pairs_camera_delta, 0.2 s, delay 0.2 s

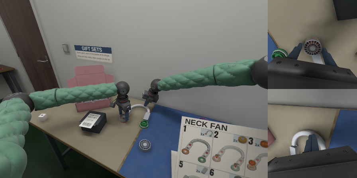R 91 122 881, -31 71 64, 94 33 10, 0. L -69 182 764, 0 89 46, -60 -37 71, 68. Base. Camera 552, 0 -89 -46

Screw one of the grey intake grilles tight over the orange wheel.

R: position x=-1 y=+5 z=+2 rotation rx=-0.2 ry=+0.0 rz=+0.0 grip=+5 | L: position x=+0 y=-7 z=-3 rotation rx=-0.1 ry=-0.4 rz=-0.1 | base forward=+0 left=+0 turn_left=+0.0
